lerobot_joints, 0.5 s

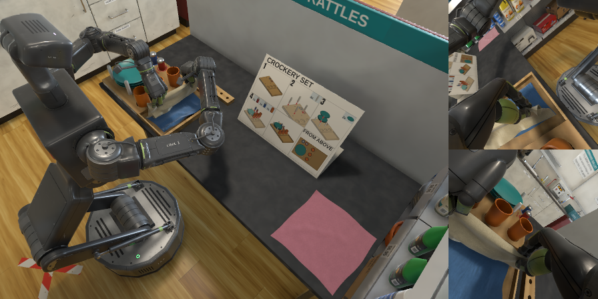R joints 74 18 -67 81 91 -63 -36, 518 65 894, 12 14 -98, 1 99 15, 0, tips 14 35 125, 25 50 126, 6 49 126, -10 43 56, -22 41 51. L joints 76 42 -71 123 95 -75 -10, 334 63 890, -5 13 -99, 1 99 13, 0, tips 14 -38 126, 25 -48 125, 7 -51 126, -10 -43 56, -22 -42 51. Torso joints 324. Base. Camera 18 -760 1753, 37 44 -82, 76 -65 0
{"right_j1.pos": 74.3, "right_j2.pos": 17.9, "right_j3.pos": -67.4, "right_j4.pos": 80.8, "right_j5.pos": 91.2, "right_j6.pos": -62.5, "right_j7.pos": -35.7, "right_grip.pos": 0, "right_thumb_x.pos": 14.3, "right_thumb_y.pos": 35.5, "right_thumb_z.pos": 125.2, "right_index_x.pos": 24.5, "right_index_y.pos": 50.3, "right_index_z.pos": 125.5, "right_middle_x.pos": 6.4, "right_middle_y.pos": 49.0, "right_middle_z.pos": 126.3, "right_ring_x.pos": -10.0, "right_ring_y.pos": 42.9, "right_ring_z.pos": 55.9, "right_little_x.pos": -21.8, "right_little_y.pos": 41.5, "right_little_z.pos": 50.6, "left_j1.pos": 76.2, "left_j2.pos": 41.9, "left_j3.pos": -71.1, "left_j4.pos": 123.1, "left_j5.pos": 94.6, "left_j6.pos": -74.8, "left_j7.pos": -10.3, "left_grip.pos": 0, "left_thumb_x.pos": 13.9, "left_thumb_y.pos": -38.2, "left_thumb_z.pos": 125.6, "left_index_x.pos": 24.7, "left_index_y.pos": -48.5, "left_index_z.pos": 125.2, "left_middle_x.pos": 6.7, "left_middle_y.pos": -51.3, "left_middle_z.pos": 126.0, "left_ring_x.pos": -9.7, "left_ring_y.pos": -42.7, "left_ring_z.pos": 55.8, "left_little_x.pos": -21.8, "left_little_y.pos": -41.8, "left_little_z.pos": 51.0, "t1.pos": 324.2, "forward.pos": 0.0, "left.pos": 0.0, "turn_left.pos": 0.0}

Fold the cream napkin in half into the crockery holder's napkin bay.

{"right_j1.pos": 70.1, "right_j2.pos": 22.2, "right_j3.pos": -66.5, "right_j4.pos": 83.2, "right_j5.pos": 93.5, "right_j6.pos": -57.8, "right_j7.pos": -39.4, "right_grip.pos": 0, "right_thumb_x.pos": 15.9, "right_thumb_y.pos": 49.9, "right_thumb_z.pos": 120.6, "right_index_x.pos": 22.0, "right_index_y.pos": 42.8, "right_index_z.pos": 122.6, "right_middle_x.pos": 6.0, "right_middle_y.pos": 42.1, "right_middle_z.pos": 122.8, "right_ring_x.pos": -10.2, "right_ring_y.pos": 43.2, "right_ring_z.pos": 55.7, "right_little_x.pos": -21.4, "right_little_y.pos": 41.5, "right_little_z.pos": 50.5, "left_j1.pos": 77.3, "left_j2.pos": 36.2, "left_j3.pos": -74.9, "left_j4.pos": 121.0, "left_j5.pos": 90.5, "left_j6.pos": -77.7, "left_j7.pos": -7.3, "left_grip.pos": 0, "left_thumb_x.pos": 16.3, "left_thumb_y.pos": -53.6, "left_thumb_z.pos": 120.8, "left_index_x.pos": 22.0, "left_index_y.pos": -41.6, "left_index_z.pos": 122.6, "left_middle_x.pos": 5.9, "left_middle_y.pos": -44.9, "left_middle_z.pos": 122.8, "left_ring_x.pos": -9.8, "left_ring_y.pos": -43.0, "left_ring_z.pos": 55.6, "left_little_x.pos": -21.5, "left_little_y.pos": -41.7, "left_little_z.pos": 51.0, "t1.pos": 323.5, "forward.pos": 0.0, "left.pos": -0.2, "turn_left.pos": 0.0}
